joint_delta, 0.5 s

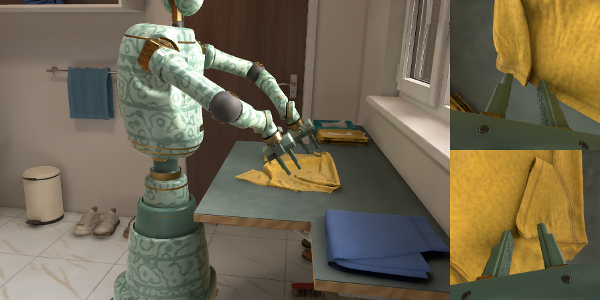R joints 69 31 -97 102 48 -78 20, 514 -101 840, 56 7 -82, 82 0 57, 33. L joints 79 33 -108 85 56 -72 12, 593 226 837, 55 19 -81, -83 0 -56, 33. Torso joints 355. Base. Camera 501 -1559 1289, -16 95 -26, 99 16 1

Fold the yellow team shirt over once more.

R539528517593626403524503 L557552501613603449489503 T501 B500500500
